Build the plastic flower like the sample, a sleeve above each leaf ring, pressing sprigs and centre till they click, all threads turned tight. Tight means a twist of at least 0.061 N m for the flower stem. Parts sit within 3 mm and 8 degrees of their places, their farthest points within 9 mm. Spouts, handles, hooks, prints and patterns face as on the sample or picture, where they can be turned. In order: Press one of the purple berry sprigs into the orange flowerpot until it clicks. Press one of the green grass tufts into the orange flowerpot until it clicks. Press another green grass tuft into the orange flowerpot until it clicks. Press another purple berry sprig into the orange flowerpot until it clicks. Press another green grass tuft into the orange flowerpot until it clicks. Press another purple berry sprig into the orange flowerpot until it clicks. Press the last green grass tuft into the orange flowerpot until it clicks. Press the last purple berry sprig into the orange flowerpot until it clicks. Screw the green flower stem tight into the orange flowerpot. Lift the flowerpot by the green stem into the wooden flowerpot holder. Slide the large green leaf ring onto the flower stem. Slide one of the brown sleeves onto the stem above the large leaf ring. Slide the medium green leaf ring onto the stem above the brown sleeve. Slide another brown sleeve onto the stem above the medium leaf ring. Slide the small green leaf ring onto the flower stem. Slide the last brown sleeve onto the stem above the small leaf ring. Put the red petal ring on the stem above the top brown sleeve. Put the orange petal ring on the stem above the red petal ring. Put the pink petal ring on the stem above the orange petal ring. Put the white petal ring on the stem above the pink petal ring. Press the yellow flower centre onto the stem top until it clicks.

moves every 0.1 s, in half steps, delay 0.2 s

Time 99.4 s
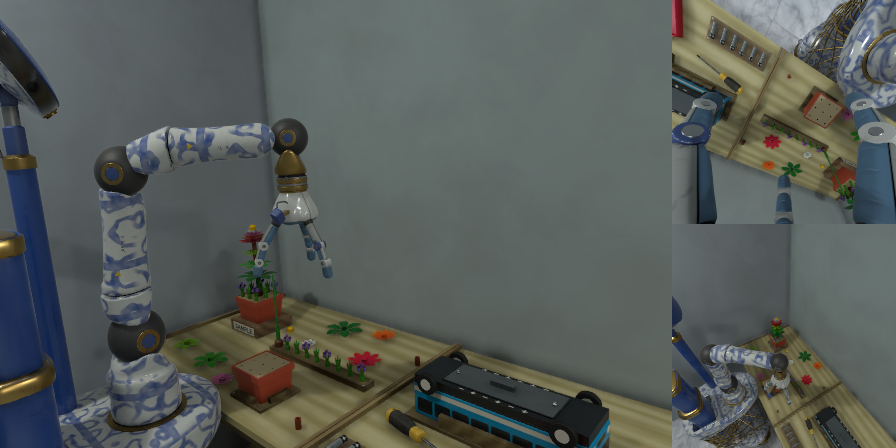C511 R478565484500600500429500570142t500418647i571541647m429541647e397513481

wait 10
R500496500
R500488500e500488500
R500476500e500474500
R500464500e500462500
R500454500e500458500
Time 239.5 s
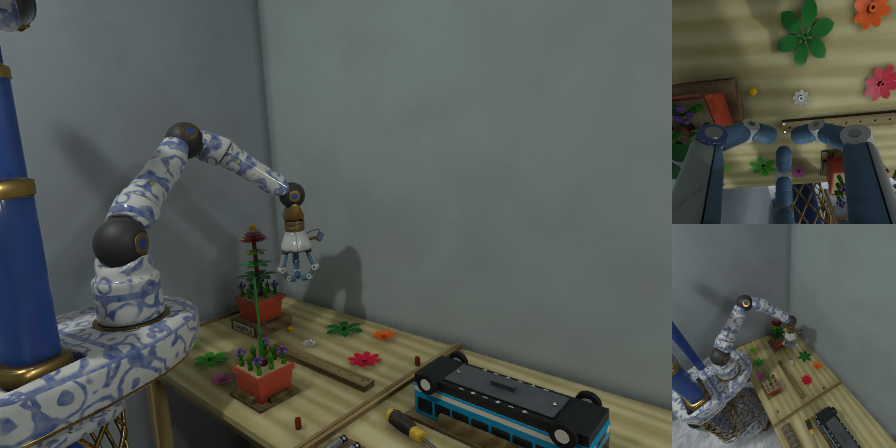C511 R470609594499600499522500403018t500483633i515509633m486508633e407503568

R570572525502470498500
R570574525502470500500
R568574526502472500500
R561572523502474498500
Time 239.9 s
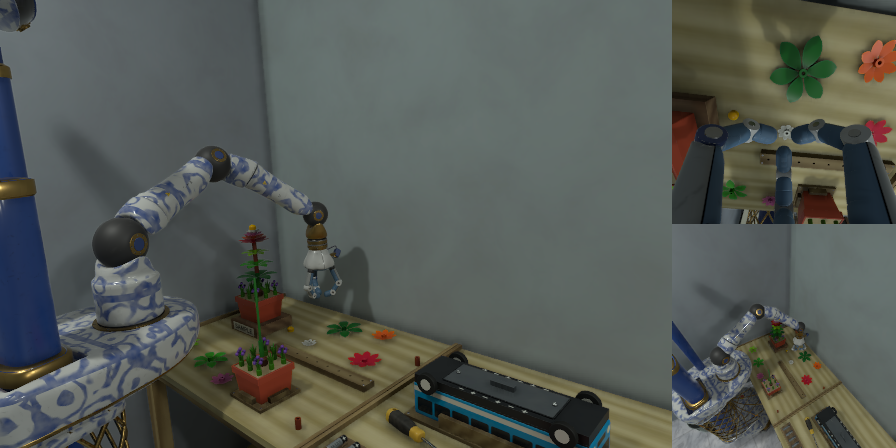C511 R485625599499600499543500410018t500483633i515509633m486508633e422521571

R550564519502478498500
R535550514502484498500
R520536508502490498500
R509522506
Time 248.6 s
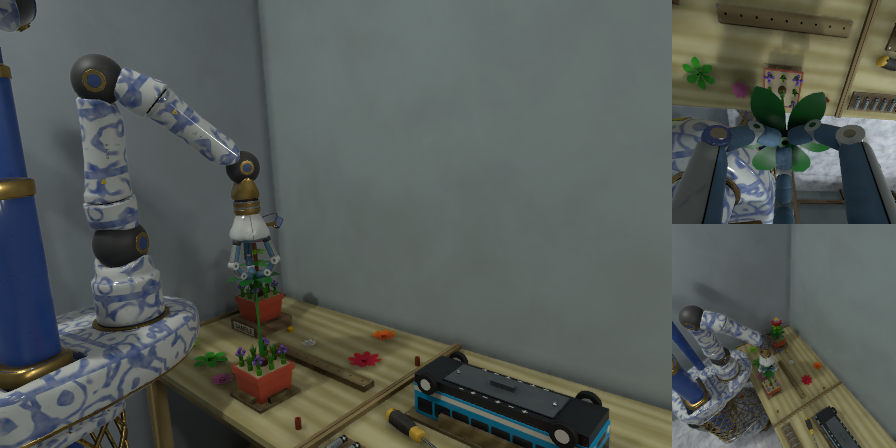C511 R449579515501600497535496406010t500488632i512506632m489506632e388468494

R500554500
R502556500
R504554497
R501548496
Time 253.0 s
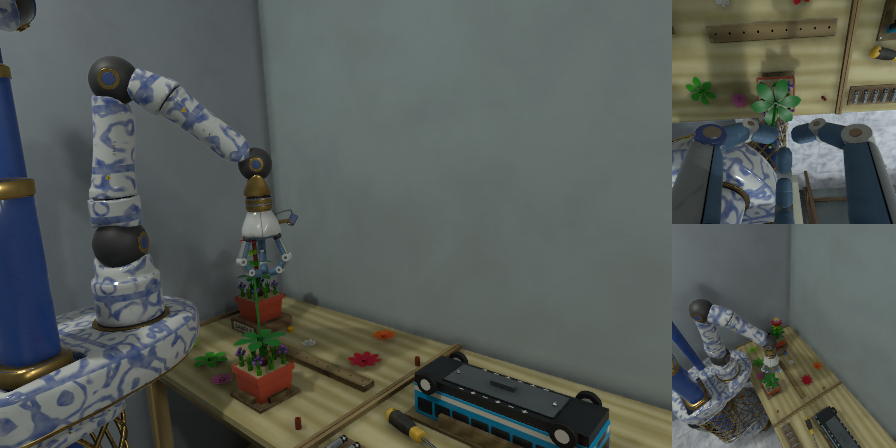C511 R457581515500600498516498401020t500482633i516509633m485509632e395470520

R515594461502528498500
R507588462502524498500
R504574469502518500500
R502552479502512500500
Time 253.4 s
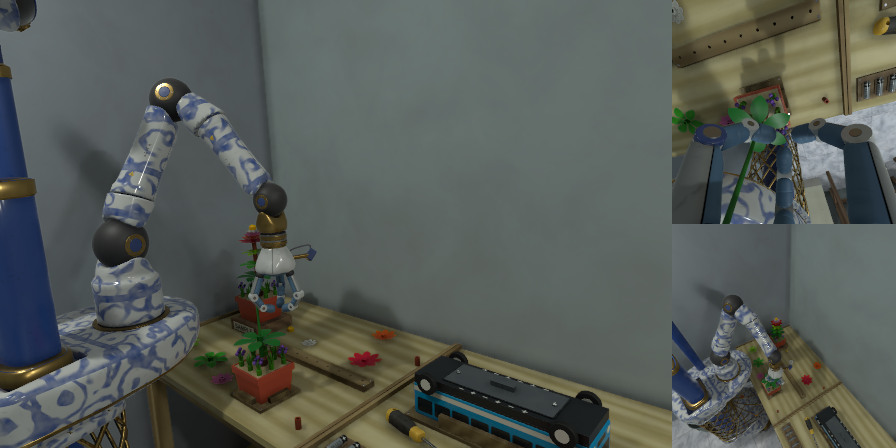C511 R463604507500600499492499400020t500482633i516509633m485509632e416480532

R500532488502508498500
R499516496
R500508500500500500500
hold
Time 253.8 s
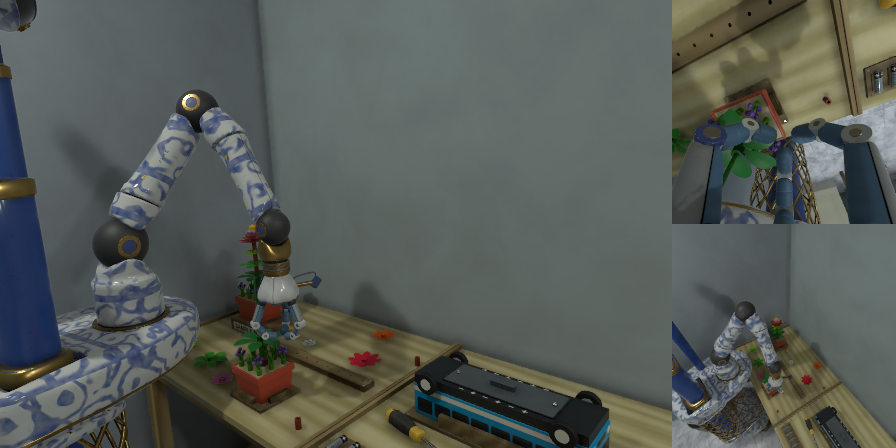C511 R463612504500600500486500401020t500482633i516509633m485509632e424484531

hold
hold
R498508502502500500500
R499516504
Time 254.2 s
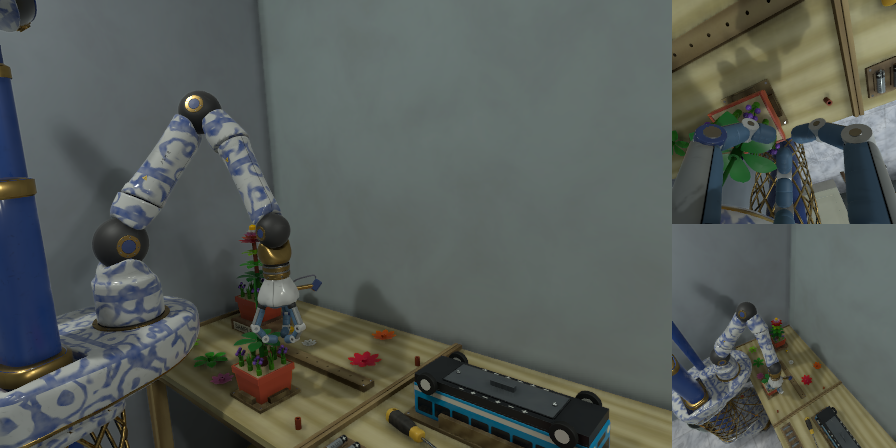C511 R463613504500600500486499401020t500482633i516509633m485509632e424485531

R500518502
R500516500
R500512500
R500508500502502500500
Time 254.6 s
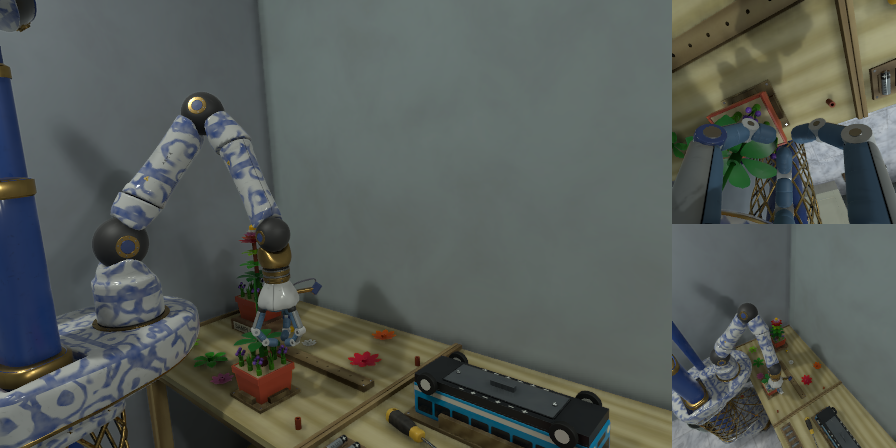C511 R463616505500600500486500401020t500482633i516509633m485509632e427486530

R496504499502506500500
R493500497500510500500
R493498497500512500500
R493500497500512500500
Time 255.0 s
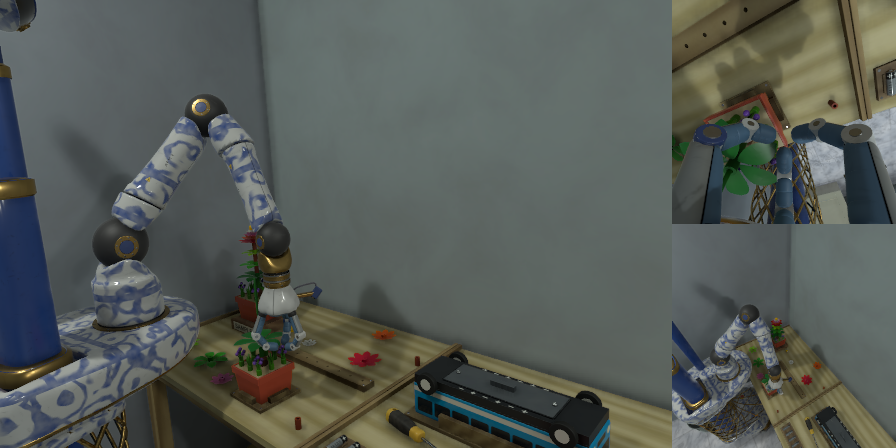C511 R463618504500600501482501402020t500482633i516509633m485509632e428487530

R493500497500510500500
R495500497500508500500
R495498497500506500500
R498500498500506500500
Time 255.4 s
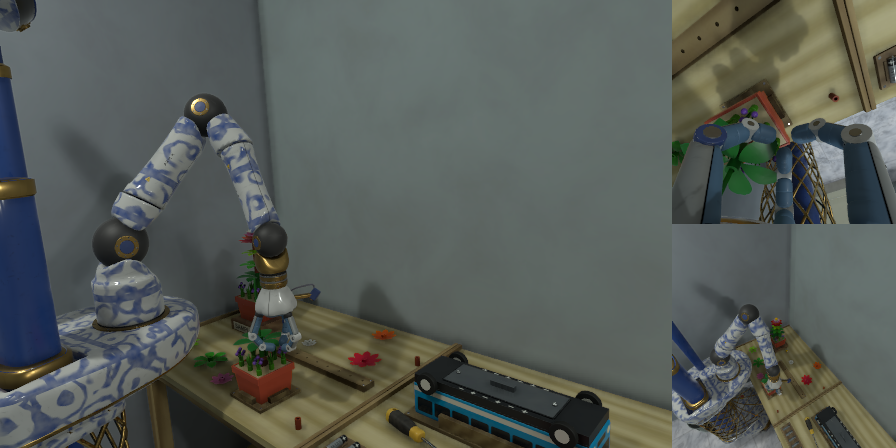C511 R462618504500600501476501403020t500482633i516509633m485509632e428486530

R498500500
R500500500
R502498498
R503496495
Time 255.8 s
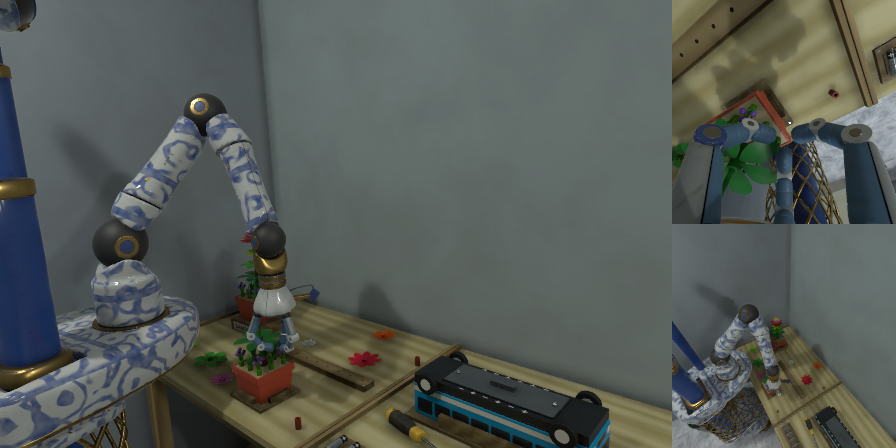C511 R461618503500600501472501404020t500482633i516509633m485509632e428486530

R507494493
R508490490
hold
hold
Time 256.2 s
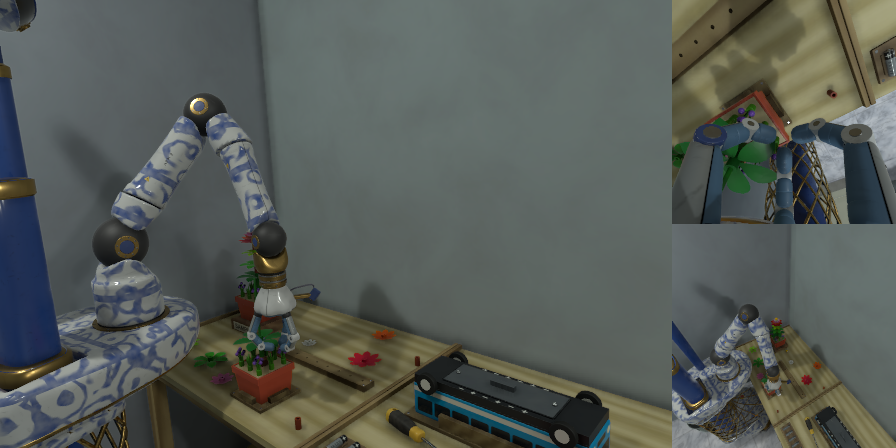C511 R462617502500600501472501404020t500482633i516509633m485509632e428486530

hold
R504494497t500499500i501501500m499500500
R507490493
R510490488500494500500
